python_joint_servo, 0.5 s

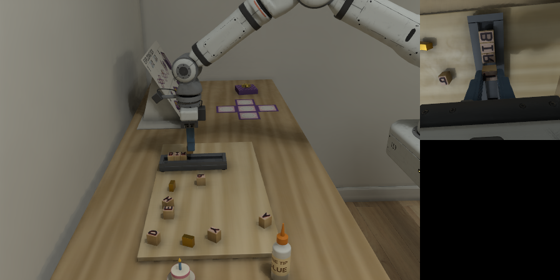R joints 11 56 73 0 52 -13, 711 -133 85, 0 0 -100, 3 -100 0, 23. Torso joints 543. Base. Camera 644 884 543, 1 -92 -40, -100 0 -2
arm.servo_j([0.200, 0.969, 1.271, -0.002, 0.904, -0.230])
arm.gripper.move(0.023)
torso.move(0.543)
base.move(0.000, 0.000, 0.000)

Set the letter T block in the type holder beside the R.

arm.servo_j([0.200, 0.988, 1.274, -0.002, 0.882, -0.229])
arm.gripper.move(0.013)
